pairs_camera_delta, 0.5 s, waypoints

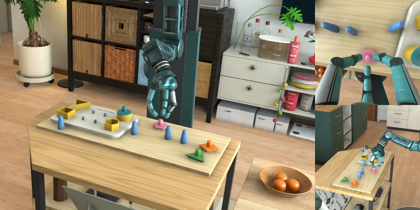R 15 30 1460, -8 98 17, -72 -17 67, 29, tips 0 -23 152, 20 12 152, -20 11 152. Base. Camera 647, 7 -92 -38

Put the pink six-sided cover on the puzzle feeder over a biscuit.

position x=-2 y=+27 z=+11 rotation rx=+12.5 ry=+0.7 rz=-0.4 grip=+1 thumb thumb_x=+0 thumb_y=+0 thumb_z=+0 index index_x=+0 index_y=+0 index_z=+0 middle middle_x=+0 middle_y=+0 middle_z=+0 | base forward=+0 left=+0 turn_left=+0.0
